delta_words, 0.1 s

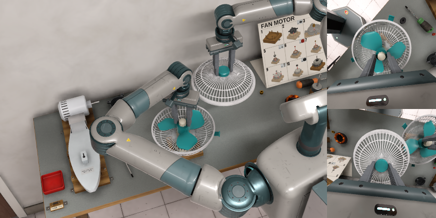R 139 1225 1226, 0 100 -1, -96 0 -30, 48. L -32 1321 1056, 0 100 0, -95 0 32, 42. Base. Camera 1502, -6 76 65, 100 8 0

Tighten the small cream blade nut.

R up 1 close 10 L left 1 near 1 ccw 35 B500500500
